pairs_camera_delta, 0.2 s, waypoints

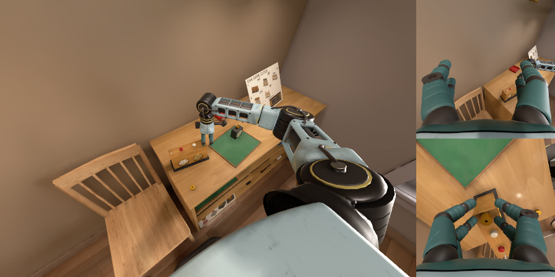R -6 8 714, -1 66 75, 6 75 -66, 29, tips 18 -23 131, 19 23 131, -19 24 131, -19 -24 131. L -375 -25 171, 7 -65 76, 100 6 -4, 112, tips 19 66 131, 19 -66 131, -19 -66 131, -19 66 131. Base. Head -33 48. Camera 673, 0 -66 -75

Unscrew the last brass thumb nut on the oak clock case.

R: position x=-4 y=+9 z=-7 rotation rx=-0.6 ry=+22.9 rz=+25.8 grip=+1 thumb thumb_x=+0 thumb_y=+0 thumb_z=+0 index index_x=+0 index_y=+0 index_z=+0 middle middle_x=+0 middle_y=+0 middle_z=+0 ring ring_x=+0 ring_y=+0 ring_z=+0 | base forward=+0 left=+0 turn_left=+0.0
